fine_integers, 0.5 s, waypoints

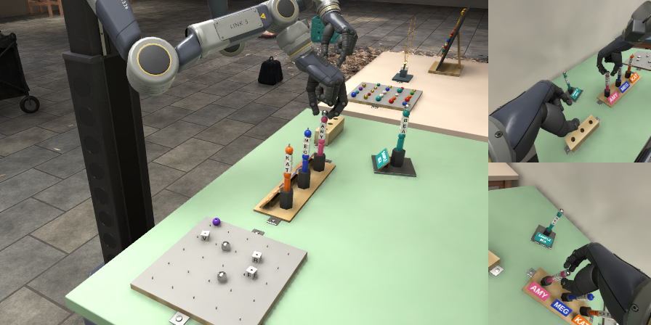R 519 76 147, 0 -1 -100, 99 14 0, 20, tips 15 30 124, 24 65 125, 7 65 125, -10 40 62, -22 39 57. L 451 302 205, 1 -41 -91, -93 33 -15, 18, tips 15 -23 124, 15 -71 126, 6 -43 74, -10 -40 66, -21 -39 59. Base. Camera 824 -792 487, -45 76 -47, 86 51 0
51934,7553,14742,20621,23675,-97,1980,1541,2982,12441,2372,6458,12548,657,6466,12542,-970,4015,6218,-2172,3920,5682,45080,30227,20462,16206,-23578,5141,1846,1516,-2337,12417,1529,-7051,12560,635,-4315,7412,-980,-4002,6618,-2107,-3879,5947,0,0,0

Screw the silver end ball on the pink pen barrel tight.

51939,7402,14732,7502,30525,-46,2023,1543,2929,12443,2373,6410,12555,655,6474,12539,-969,4023,6593,-2078,3860,5972,45084,30235,20464,16212,-23583,5128,1809,1506,-2299,12412,1490,-6993,12479,627,-4327,7435,-986,-3997,6593,-2082,-3883,5953,7,2,0
